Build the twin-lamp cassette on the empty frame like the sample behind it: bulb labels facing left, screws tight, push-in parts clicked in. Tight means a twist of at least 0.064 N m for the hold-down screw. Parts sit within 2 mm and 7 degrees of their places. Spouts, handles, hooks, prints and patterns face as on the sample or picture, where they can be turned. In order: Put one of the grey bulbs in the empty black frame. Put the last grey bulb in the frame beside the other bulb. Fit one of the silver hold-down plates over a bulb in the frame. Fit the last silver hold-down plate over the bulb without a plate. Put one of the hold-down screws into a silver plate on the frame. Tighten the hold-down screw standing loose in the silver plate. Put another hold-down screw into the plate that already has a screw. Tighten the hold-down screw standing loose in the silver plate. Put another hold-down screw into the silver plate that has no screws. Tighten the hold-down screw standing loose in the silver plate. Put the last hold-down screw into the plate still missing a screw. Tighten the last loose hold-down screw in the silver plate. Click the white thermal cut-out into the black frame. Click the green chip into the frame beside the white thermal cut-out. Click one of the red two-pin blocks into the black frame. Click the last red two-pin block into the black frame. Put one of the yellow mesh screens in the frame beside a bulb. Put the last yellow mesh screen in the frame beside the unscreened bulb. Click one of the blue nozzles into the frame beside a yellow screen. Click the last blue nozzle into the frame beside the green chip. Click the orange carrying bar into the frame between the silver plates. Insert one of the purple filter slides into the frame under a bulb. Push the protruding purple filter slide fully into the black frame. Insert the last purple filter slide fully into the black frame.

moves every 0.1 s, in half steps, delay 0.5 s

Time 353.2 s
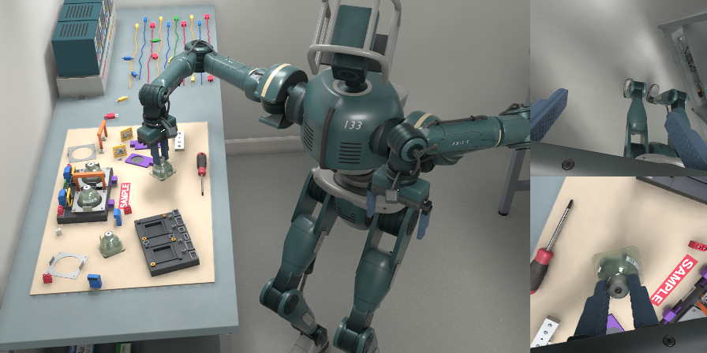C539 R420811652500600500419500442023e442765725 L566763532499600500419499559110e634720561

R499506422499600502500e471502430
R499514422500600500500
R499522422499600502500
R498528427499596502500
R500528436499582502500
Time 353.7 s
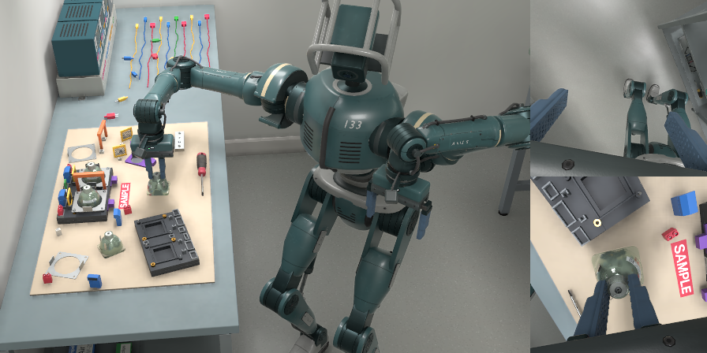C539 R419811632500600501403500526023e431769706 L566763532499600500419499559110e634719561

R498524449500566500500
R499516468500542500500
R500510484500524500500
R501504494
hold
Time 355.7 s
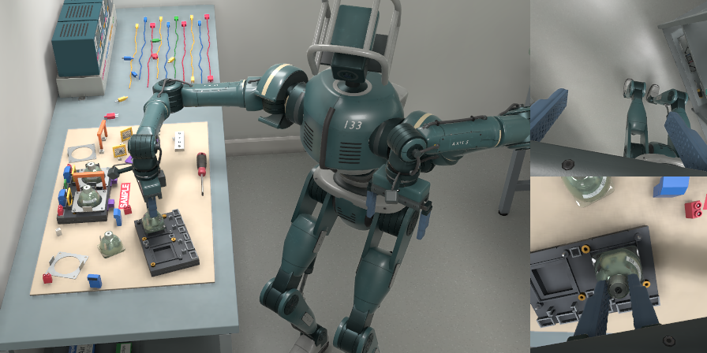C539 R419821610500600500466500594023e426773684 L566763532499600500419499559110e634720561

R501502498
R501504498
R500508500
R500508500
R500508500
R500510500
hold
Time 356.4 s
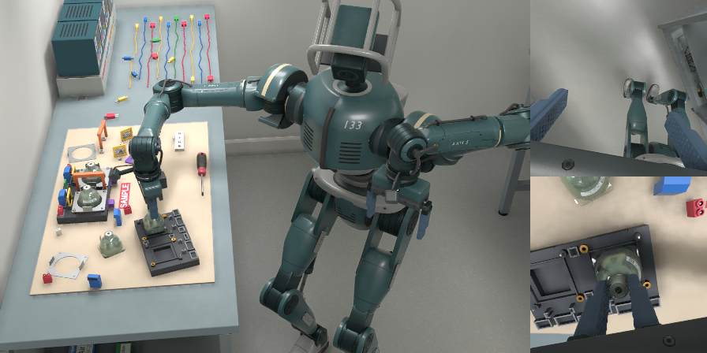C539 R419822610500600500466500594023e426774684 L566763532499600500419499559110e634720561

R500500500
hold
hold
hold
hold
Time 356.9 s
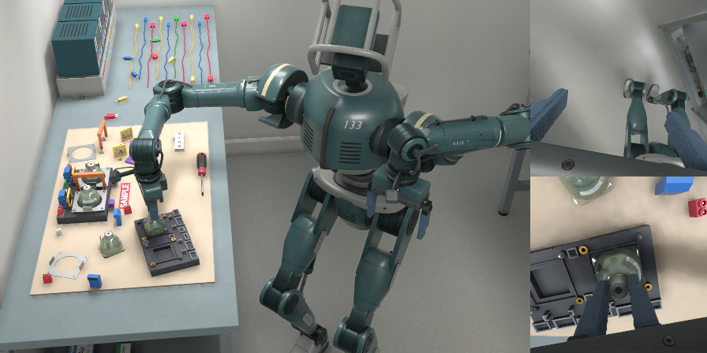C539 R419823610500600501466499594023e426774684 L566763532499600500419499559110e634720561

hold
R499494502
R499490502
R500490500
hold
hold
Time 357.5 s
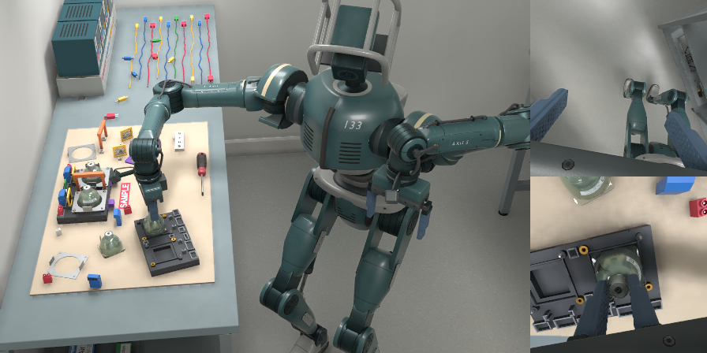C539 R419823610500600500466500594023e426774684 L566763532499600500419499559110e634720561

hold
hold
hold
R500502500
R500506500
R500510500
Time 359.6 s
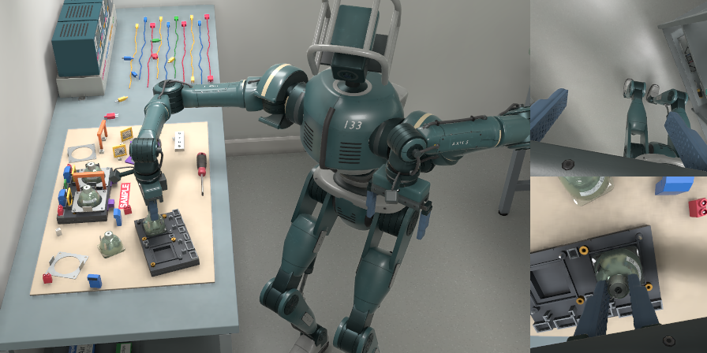C539 R419822610500600500466500594023e426774684 L566763532499600500419499559110e634720561

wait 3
R500502500
R500506500
R500510500
R500512500
R500510500
hold
R500502500500500500500
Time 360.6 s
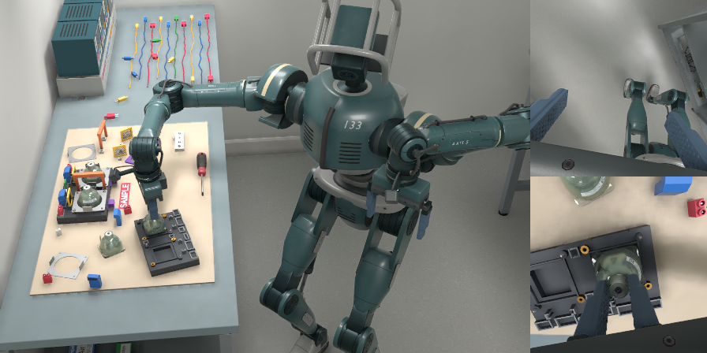C539 R419822610500600500466500594023e426774684 L566763532499600500419499559110e634720561

hold
hold
R500504500500500500510
R500504500500500500507
hold
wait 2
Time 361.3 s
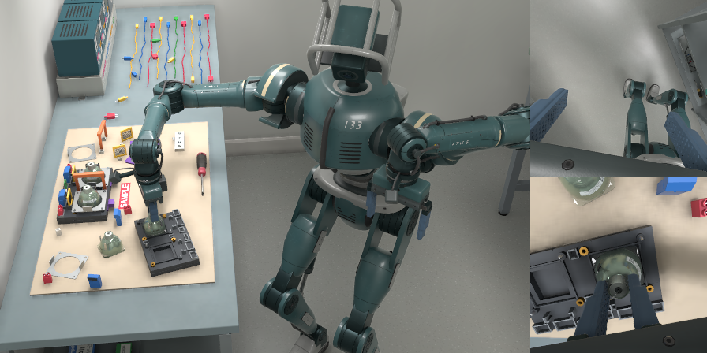C539 R419824610500600499466501594023e426774684 L566763532499600500419499559110e634720561

hold
R500484500
R500472500
R495468497
R488476493500498500530
R469486486500494500500
R448494474500488500500
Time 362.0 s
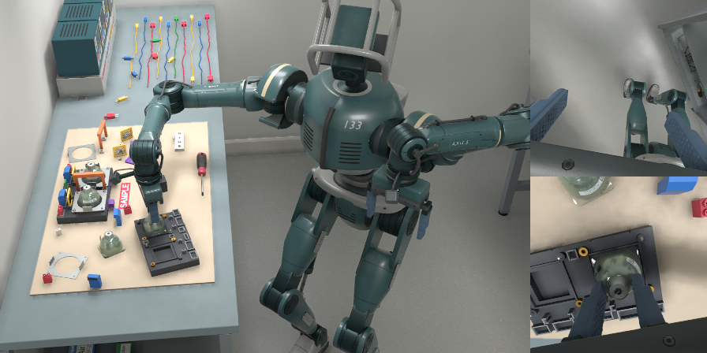C539 R419823610500600500466500594030e426774684 L566763532499600500419499559110e634720561

R423500461500484500500
R409504454500482500500
R410516456502482501500
R421526460502484501500
R444528473499488502500
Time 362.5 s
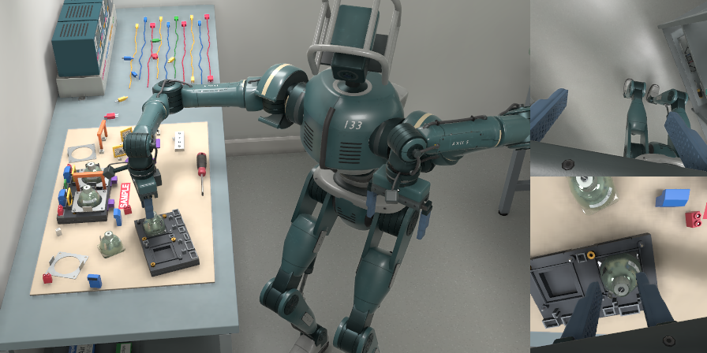C539 R411818606500600499461501592053e426773680 L566763532499600500419499559110e634720561

R466522484499492502500
R483512493
hold
hold
R500500500
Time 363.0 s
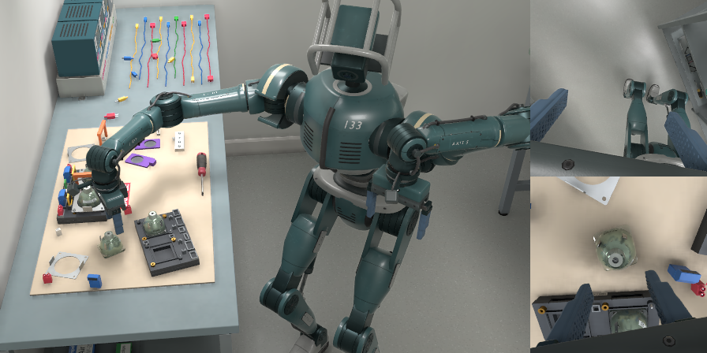C539 R393822597501600500450500586060e427773663 L566763532499600500419499559110e634720561

R500502500500500500475
R500506500
R500512500500498500500
R498520499
R498526499
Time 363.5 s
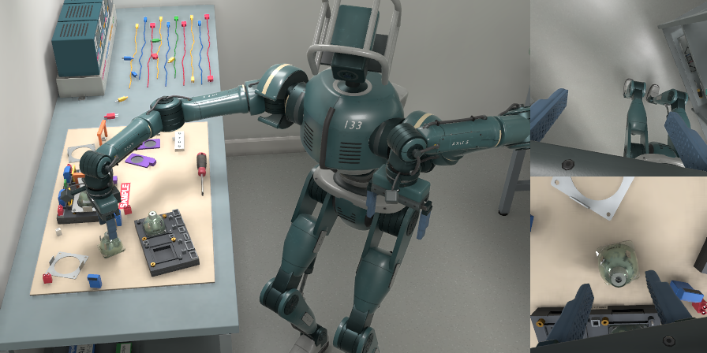C539 R391824596500600500448500586059e427774661 L566763532499600500419499559110e634720561

R500522500
R502516501
R500508500
hold
hold
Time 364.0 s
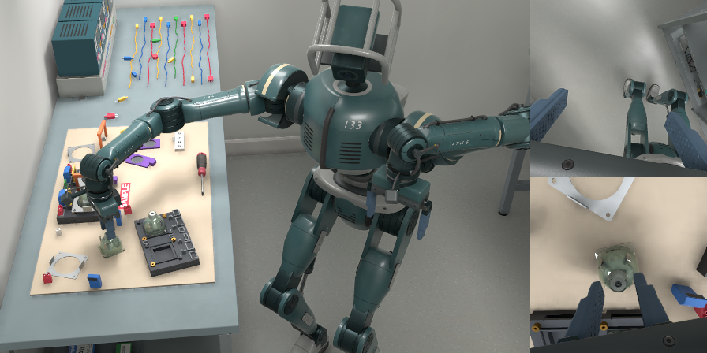C539 R390828596500600500448500585035e428775661 L566763532499600500419499559110e634720561

R500498500500500500480
hold
hold
hold
hold
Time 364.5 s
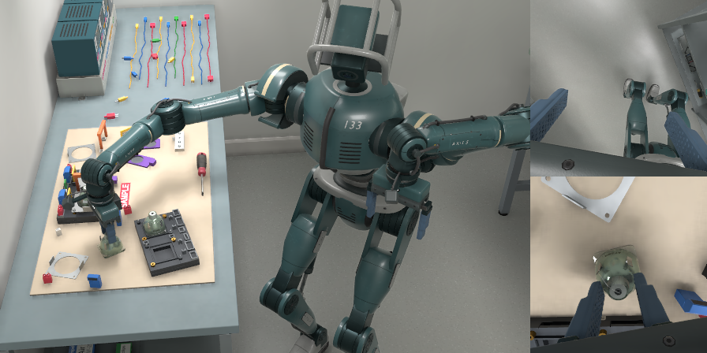C539 R390830596500600500448500585035e428776661 L566763532499600500419499559110e634720561

hold
R503488499500498500500
R505472498500494500500
R516444495499482502500
R532426492500468500500
R550424486500448500500
R566440483500432500500
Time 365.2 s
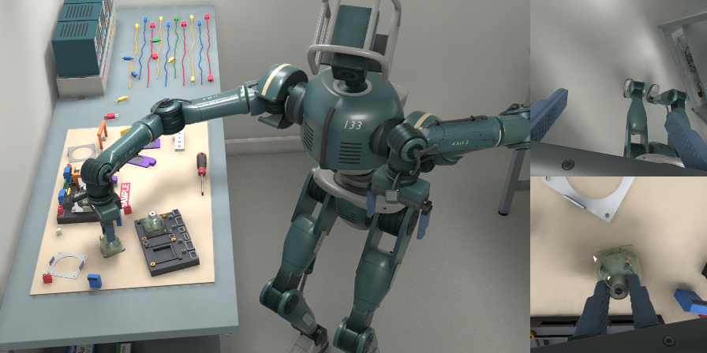C539 R391829596500600500447500585023e428776661 L566763532499600500419499559110e634720561

R578462478500418500500
R583484476501412498500
R587506476501410498500
R583520476501414498500
R575532479501424498500
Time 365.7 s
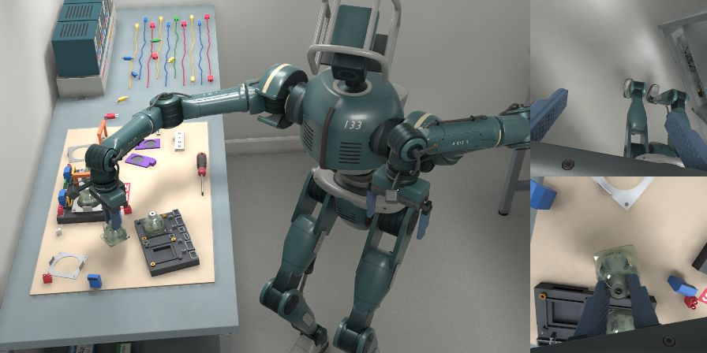C539 R398815594499600500425500567023e427770662 L566763532499600500419499559110e634720561

R561538483501436498500
R542532489498456499500
R524522493498472499500
R511510497500486500500
hold
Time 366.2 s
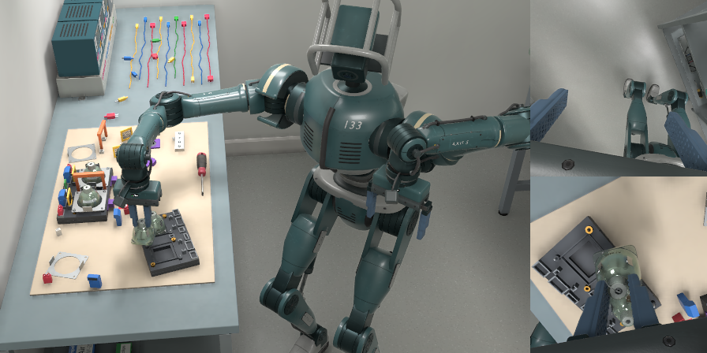C539 R421815587500600500401500489023e427772661 L566763532499600500419499559110e634720561

hold
hold
hold
R499502502
R499506502
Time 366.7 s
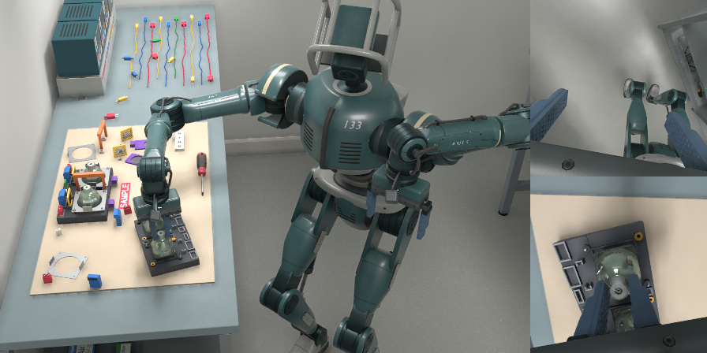C539 R428820586500600500406500466023e428774660 L566763532499600500419499559110e634720561

R499508502
R500506500
R500504500
hold
hold
hold
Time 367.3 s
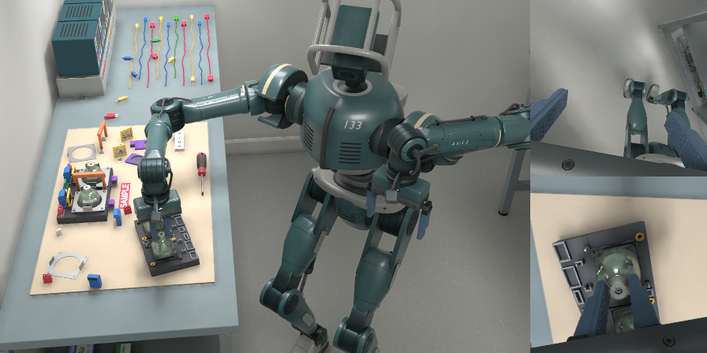C539 R428821586500600500406500466023e428774660 L566763532499600500419499559110e634720561

R500500500
R500506500
R500510500
R499512502
R499510502
hold
Re499494502
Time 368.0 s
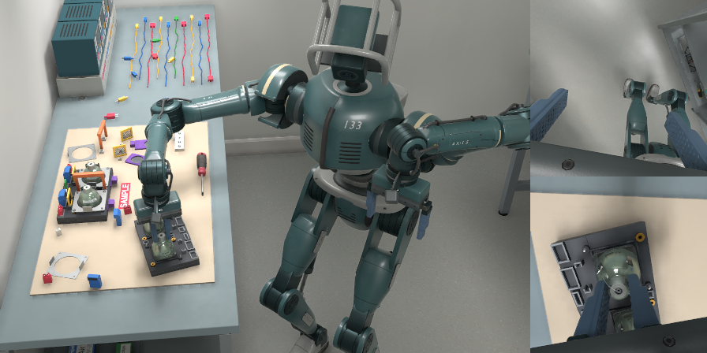C539 R428822586500600500406500466023e428775660 L566763532499600500419499559110e634720561

hold
hold
hold
R500500500500500500500
hold
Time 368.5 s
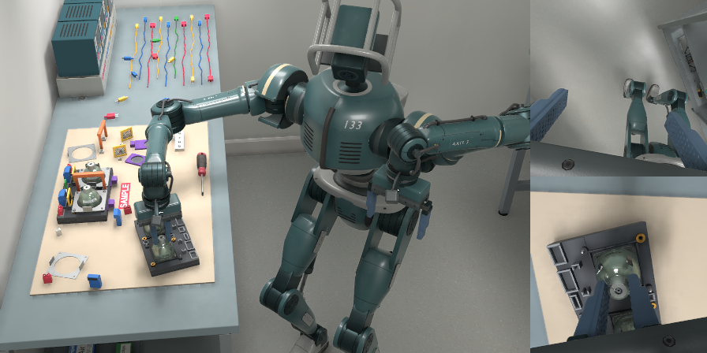C539 R428824586500600500406500466023e428775660 L566763532499600500419499559110e634720561

hold
hold
R500500500500500500510
R500500500500500500507
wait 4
R500492500
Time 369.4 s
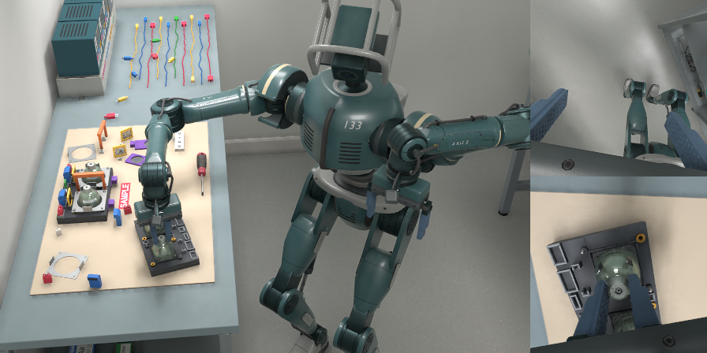C539 R428824586499600500406499466030e428775660 L566763532499600500419499559110e634720561

R500480500
R500462500
R502450501
R502454501501500498500
R500470500
R500486500
hold
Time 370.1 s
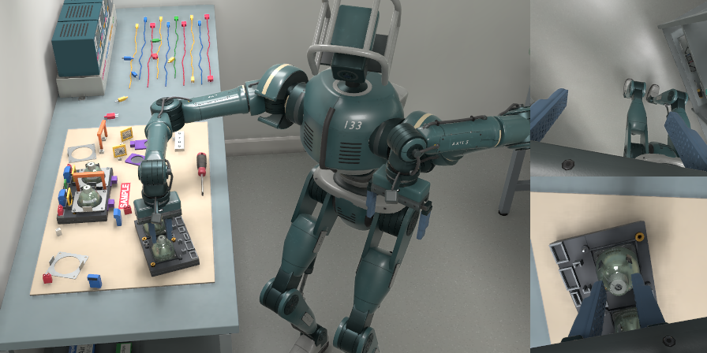C539 R427820586499600500406499466030e428773660 L566763532499600500419499559110e634720561

hold
hold
B499499503
B495495513
R500500500 B491489528
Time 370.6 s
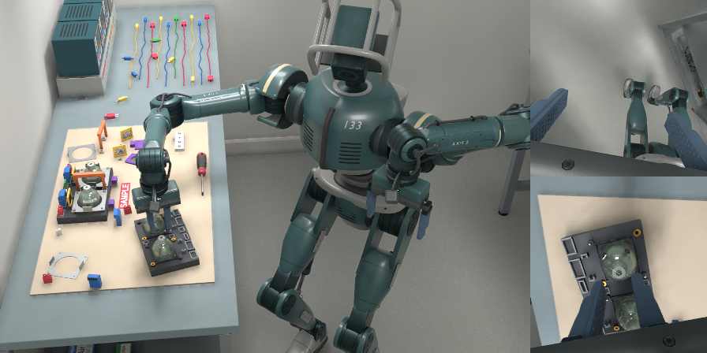C539 R428813586500600500406500466030e428770660 L566763532499600500419499559110e634720561

B486483543
B482479555
B478475565
B476472573
B475469577
B475469577
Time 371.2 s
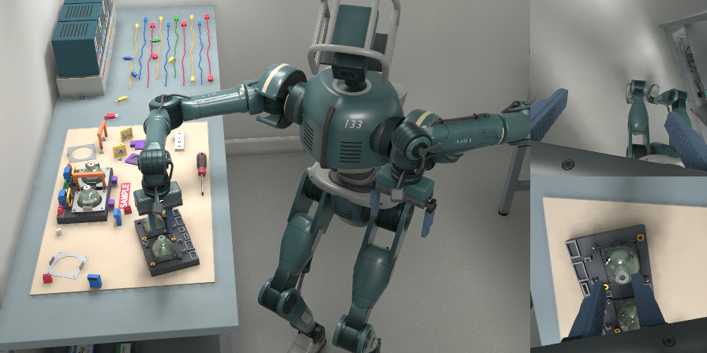C539 R431813583500600500408500461030e426770655 L571763536499600500416499555110e639720572

B476470574
B478473569
B480476562
B483481551
B488486537
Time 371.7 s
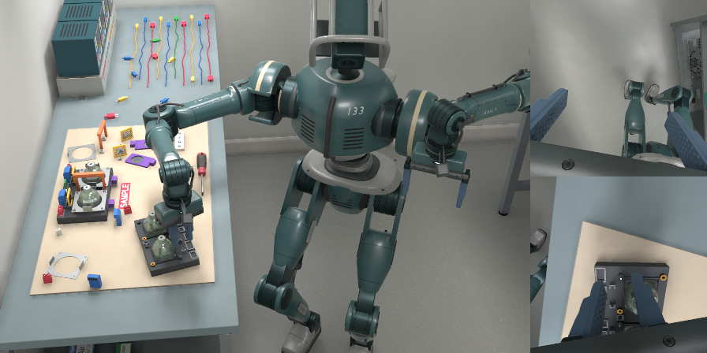C539 R448813571500600500422500438030e424770640 L597763564499600500405499530110e651720614

B493492522
hold
hold
hold
hold
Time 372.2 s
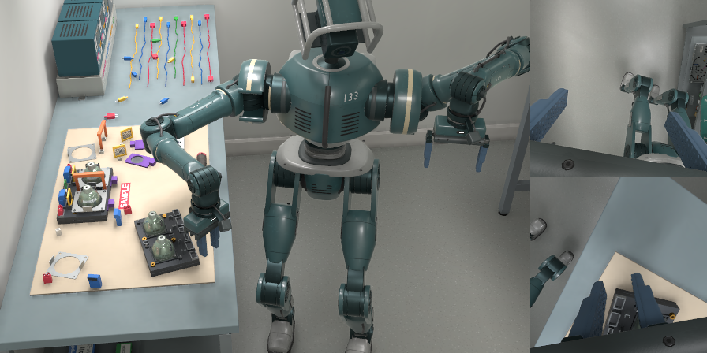C539 R463813565500600500436500423030e426770628 L610763589499600499400499510110e653720649

hold
R494500508
R485500519500502500500
R469500538500506500500
R454500552500508500540
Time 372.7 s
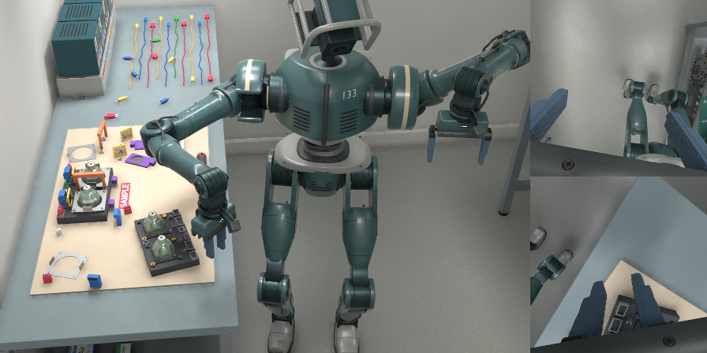C539 R464813564500600500437500422030e426770627 L611763590499600499400499508110e653720651

R436500573500510500540
R426500587500512500540
R419500597500512500540
R418500599501512498540
R418502599503514499538
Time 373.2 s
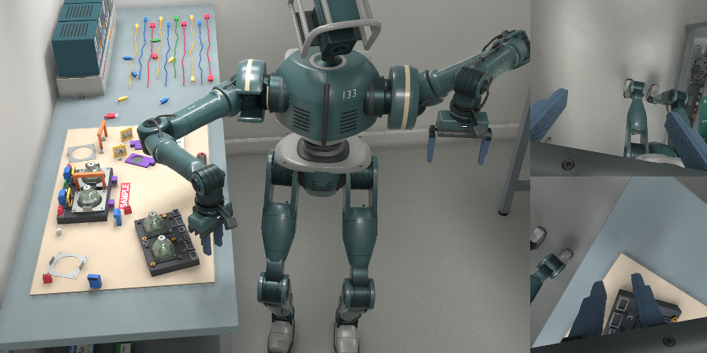C539 R460813570500600500435500424030e420771634 L611763590499600500400499508110e653720651

R419502597502514501500
R416500598500514500500
R415500600500512500500
R416500598502512501500
R416500598502514501500
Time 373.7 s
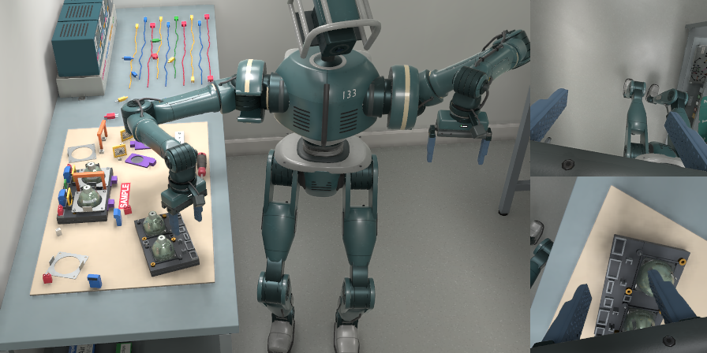C539 R440813593500600500428500431074e406770662 L610763590499600500400499508110e653720651

R418500599501514498500e521486618
R417502601501514498500
R418502599500514500500
R418500599502512501500
R418500599502512501500e537496574
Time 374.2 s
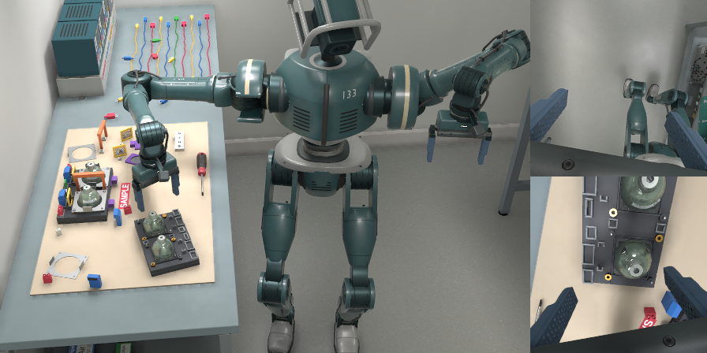C539 R419813619499600500420499440098e405765695 L610763590499600500400499508110e653720651

R416500598500514500500
R415502600500514500500
R415500600502514501500
R419502597502512501500e525498534
R418504599499514502500e520506526
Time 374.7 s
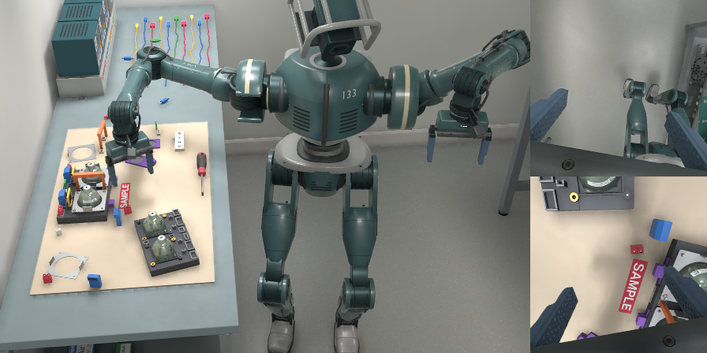C539 R396813647500600500413500451098e414762719 L611763590499600499400499508110e653720651

R418510599499514502500
R418516599502514501500
R420522595502512501500
R421526594502512501500
R430526580502510501500e490516488
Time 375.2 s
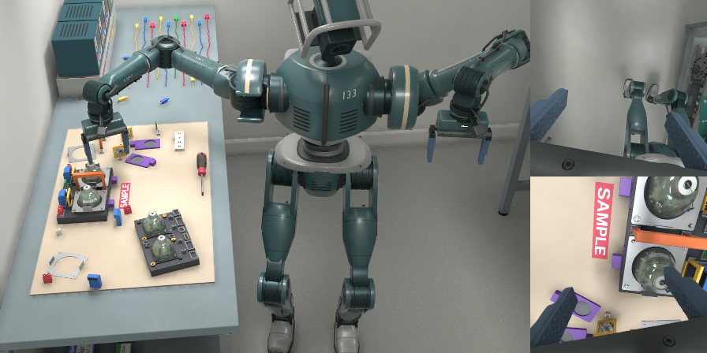C539 R377813670500600500408500460098e422762730 L611763590499600499400499508110e653720651

R444522563502508501500
R462516541499506502500
R477510526501504503500
R490504510
hold
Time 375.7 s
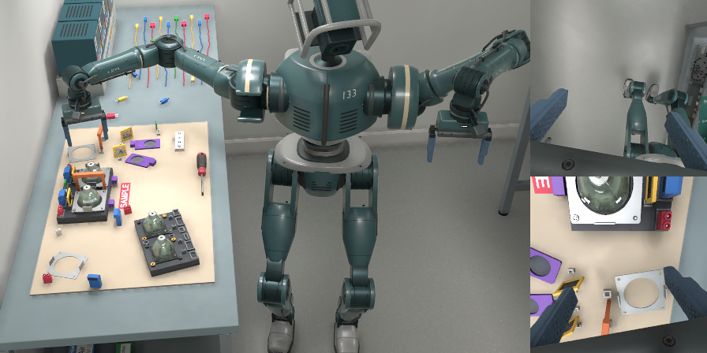C539 R354819698500600500404500472098e421763730 L610763590499600499400499508110e653720651

R498500499500500500500
hold
hold
hold
hold
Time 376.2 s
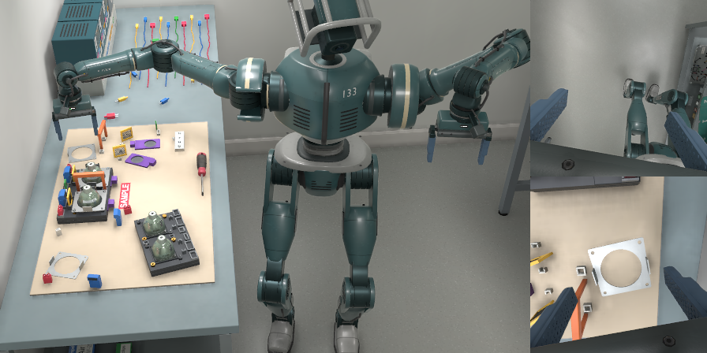C539 R349821704499600500403500475098e420764728 L611763590499600500400499508110e653719651

R501508498
R499518497
R499536497
R498548499
R500554500
R500552500
R500540500
